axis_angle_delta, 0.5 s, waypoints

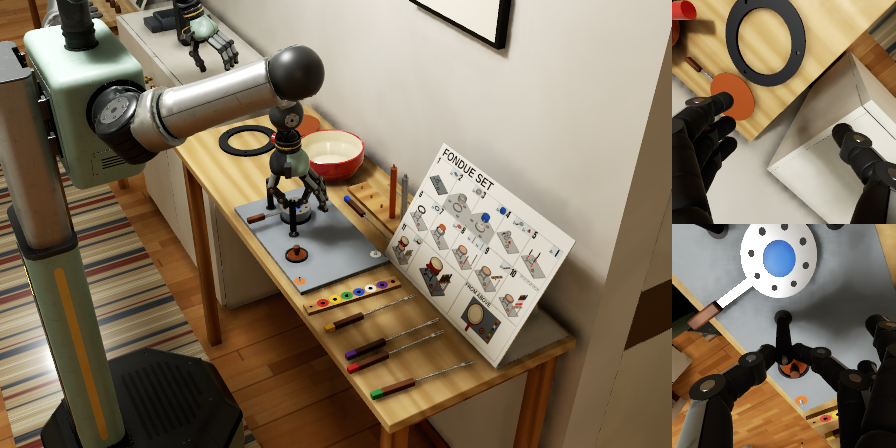R 420 -196 110, 1 -1 -100, 87 -50 2, 10, tips 0 -15 144, 23 77 145, 0 13 146, -23 77 145. L 492 422 203, 24 -24 -94, -53 78 -33, 88, tips 0 54 145, 23 -52 147, 0 -52 147, -23 -52 147. Base. Camera -223 -1559 1135, 39 71 -59, 87 -49 -1

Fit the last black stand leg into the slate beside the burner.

right position: 0.0 0.0 -1.1; rotation: -0.68 -0.74 -0.02 0.5; gripper: 0.0; thumb: 0.0 1.1 -0.4; index: 0.0 0.0 0.0; middle: 0.0 -1.7 -0.7; ring: 0.0 0.0 0.0
left position: 0.0 0.0 0.0; rotation: 0.98 -0.17 -0.07 0.1; gripper: 8.9; thumb: 0.0 0.0 0.0; index: 0.0 0.0 0.0; middle: 0.0 0.0 0.0; ring: 0.0 0.0 0.0
base: 0.0 0.0 0.0
